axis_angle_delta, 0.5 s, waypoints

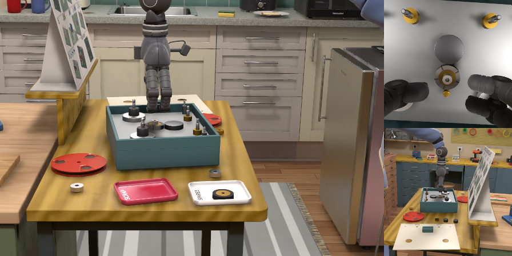R 719 -15 106, 0 0 -100, -38 92 0, 46, tips 0 -35 158, 15 33 160, -15 34 161. Base. Camera 355 1443 512, 18 -94 -29, -98 -19 2

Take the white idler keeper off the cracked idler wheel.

position: 0.1 0.0 -4.9; rotation: -0.09 0.99 0.12 0.1; gripper: 4.4; thumb: 0.0 0.2 0.0; index: 0.0 -0.2 0.0; middle: 0.0 -0.2 0.0
